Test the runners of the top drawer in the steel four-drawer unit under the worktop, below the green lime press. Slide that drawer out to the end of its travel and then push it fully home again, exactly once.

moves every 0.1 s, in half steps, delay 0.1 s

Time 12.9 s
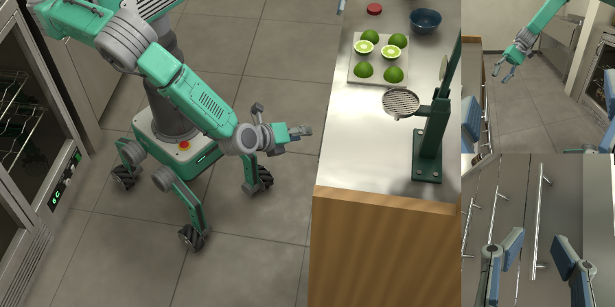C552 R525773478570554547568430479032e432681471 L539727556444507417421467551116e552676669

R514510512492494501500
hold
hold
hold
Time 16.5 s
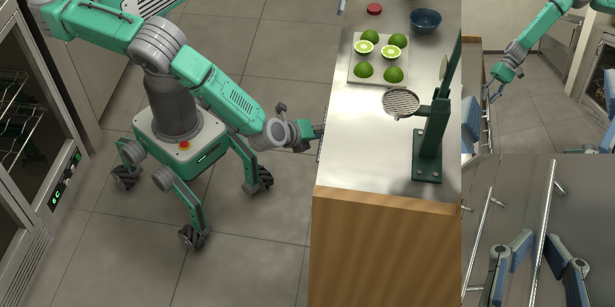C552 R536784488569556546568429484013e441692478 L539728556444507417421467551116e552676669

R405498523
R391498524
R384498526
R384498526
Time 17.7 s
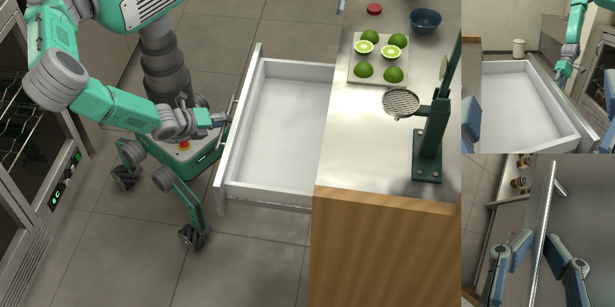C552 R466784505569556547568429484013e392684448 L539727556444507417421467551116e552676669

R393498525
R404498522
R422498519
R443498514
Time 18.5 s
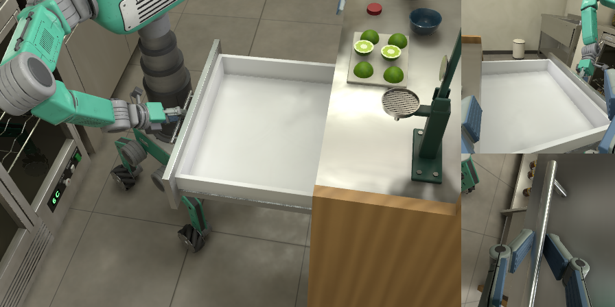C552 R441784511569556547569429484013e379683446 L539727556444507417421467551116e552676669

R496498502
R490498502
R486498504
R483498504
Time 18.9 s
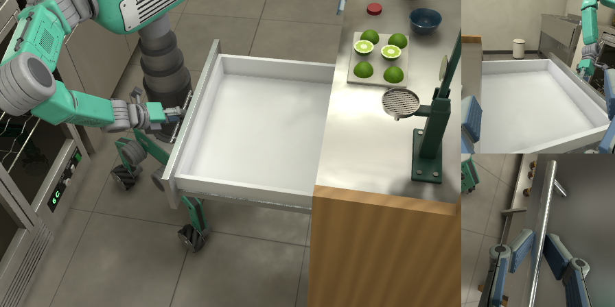C552 R440784511569556547569429484013e379683445 L539727556444507417421467551116e552676669

R483498504
R486498504
R486498504
R483498504
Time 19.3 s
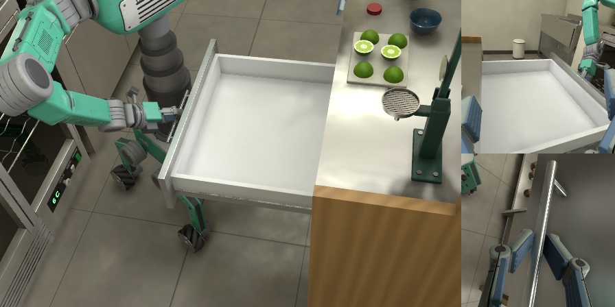C552 R438784511569556547568429484013e378684445 L539727556444507417421467551116e552676669

R480498504
R497498500500500500500
hold
hold
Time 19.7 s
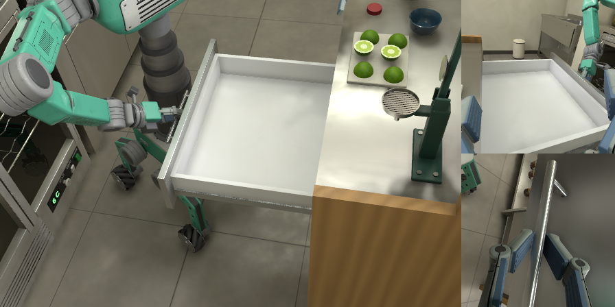C552 R438784511569556546568429484013e378684445 L538727556444507417421467551116e552676669

hold
hold
R507498498
R531498492
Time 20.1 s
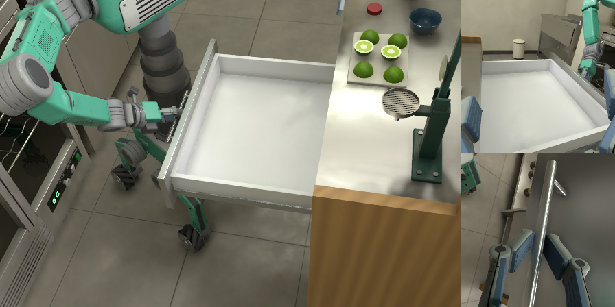C552 R438784511569556547568429484013e378683445 L538727556444507417421467551116e552676669

R564498484
R592498477
R605498475
R606498473
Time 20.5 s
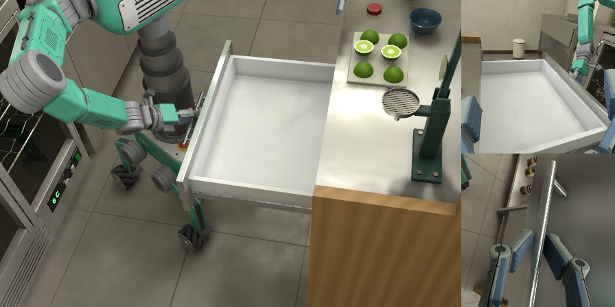C552 R455784507568556547569429484013e388683447 L538727556444507417421467551116e552676669

R606498473
R606498473
R606498473
R606498473
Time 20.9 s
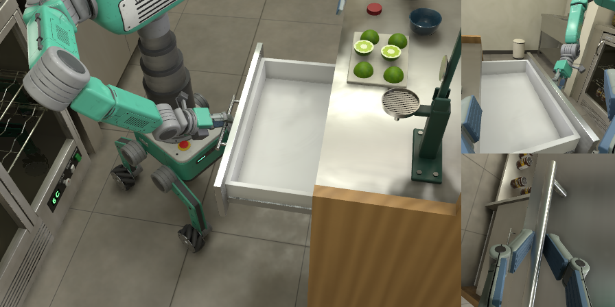C552 R478784502568556547569429484013e399685450 L538727556444507417421467551116e552676669

R606498473
R606498473
R607500472
R607500472
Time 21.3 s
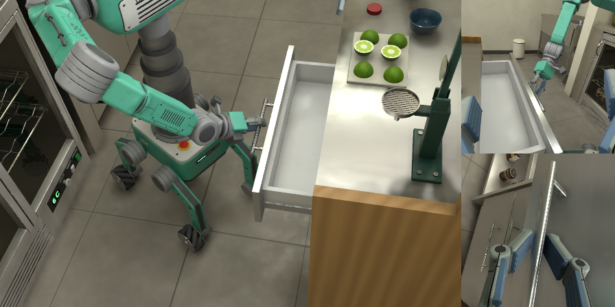C552 R501784496568555547569429484013e416686457 L538727556444507417421467551116e552676669

R604500472
R604500472
R597500474
R586500475
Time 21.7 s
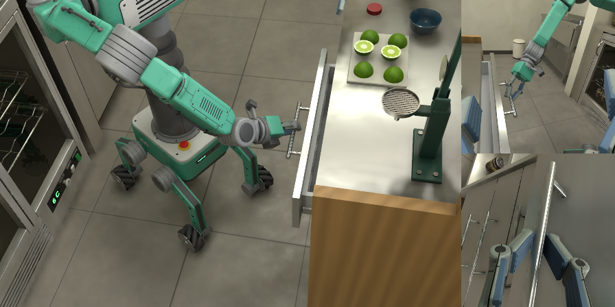C552 R524784491568555548569429484013e432689470 L539727556444507417421467551116e552676669

R571500480
R556500482
R540500487
R528500490
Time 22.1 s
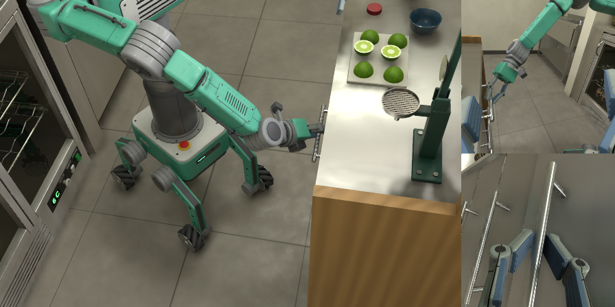C552 R537784488569556547569429484013e441695477 L539727556444507417421467551116e552676669

R514500493
hold
hold
hold
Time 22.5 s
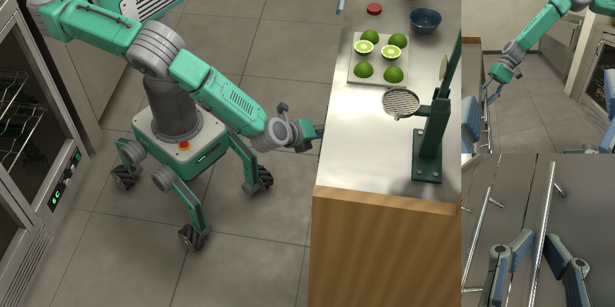C552 R539784488568556547569429484013e442696478 L538727556444507417421467551116e552676669

hold
R501500496
R498500496498502499519
hold
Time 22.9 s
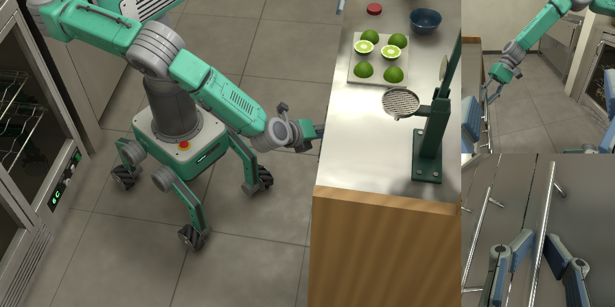C552 R539784488569555547568429484013e441696478 L538727556444507417421467551116e552676669

hold
hold
hold
R497496500500500500500
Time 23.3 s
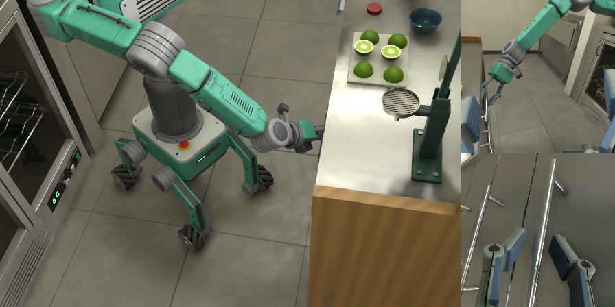C552 R539785487569556547568429484032e442696478 L539727556444507417421467551116e552676669

R493492499
R478482489
R457468476500500500532
R437454466
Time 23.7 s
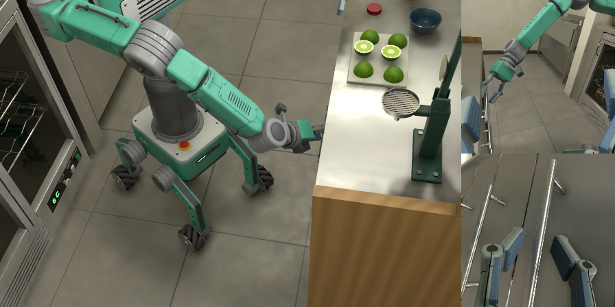C552 R535782484569556547569429484032e438691475 L539727556444507417421467551116e552676669

R423448464500500500540
R410454472501500498540
R407464482501498498540e441446467
R417474494500498500540
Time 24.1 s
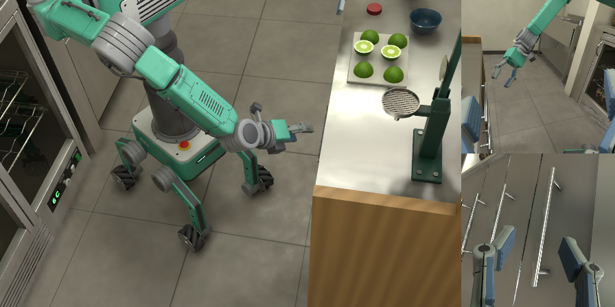C552 R517772478569555546568428484071e425678466 L538727556444507417421467551116e552676669

R435484501500498500540
R462492504502500501540
R486496501502500501540
R497496500500498500533
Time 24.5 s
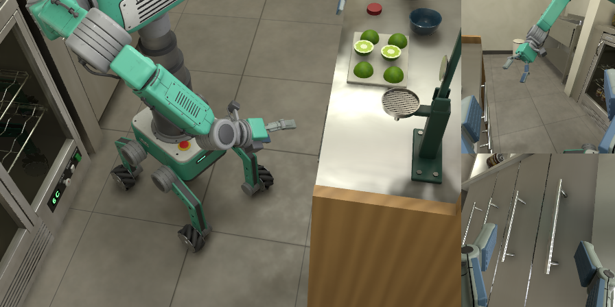C552 R508770478569555547568429484107e418674463 L538727556444507417421467551116e552676669

R499498502
hold
hold
hold
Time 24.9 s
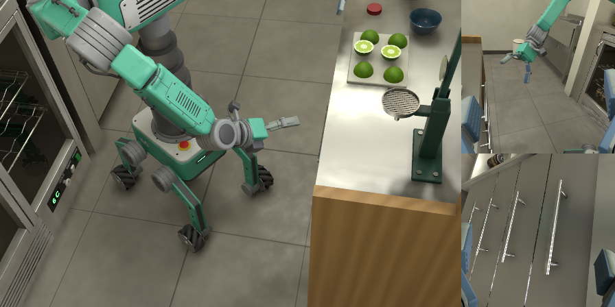C552 R508771479569555547568429484116e419674463 L539727556444507417421467551116e552676669

hold
hold
hold
hold
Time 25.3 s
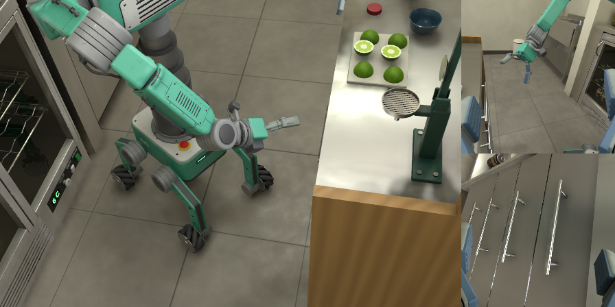C552 R508771479569555547568429484116e419674463 L539727556444507417421467551116e552676669

hold
hold
hold
hold
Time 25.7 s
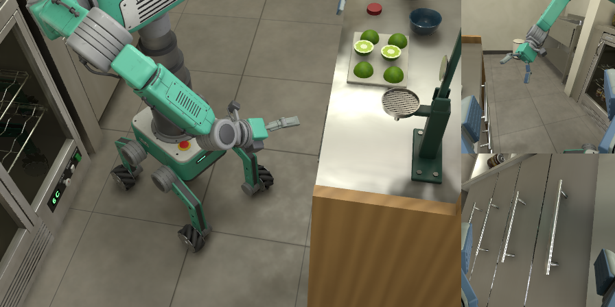C552 R508771479569555547568429484116e419674463 L539727556444507417421467551116e552676669

hold
hold
hold
hold
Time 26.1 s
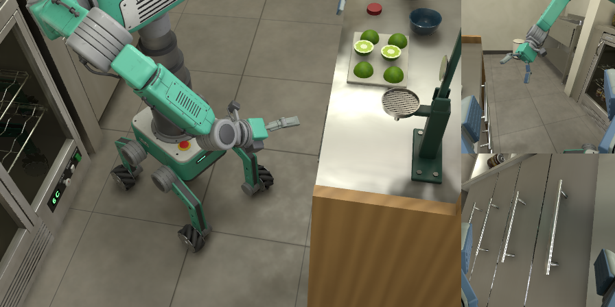C552 R508771479569555547568429484116e419674463 L539727556444507417421467551116e552676669

hold
